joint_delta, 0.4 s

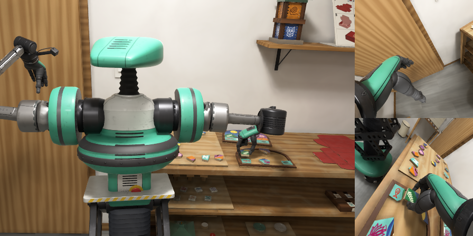R joints 110 101 -114 77 128 -86 -107, 324 -556 47, 1 2 -100, 22 98 2, 22, tips 15 20 124, 15 70 125, 7 45 63, -10 43 55, -22 42 50. L joints 90 88 -46 115 87 -88 27, 446 373 329, 1 0 -100, -100 0 -1, 96, tips 15 12 123, 21 -106 124, 4 -106 125, -13 -107 122, -28 -104 102. Torso joints 216. Base. Camera -942 15 681, 93 -17 -33, -16 -99 5

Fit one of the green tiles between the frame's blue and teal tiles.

R497499501501499502500484t500510499i501490498m500499501r500500500l501499500 B500500500
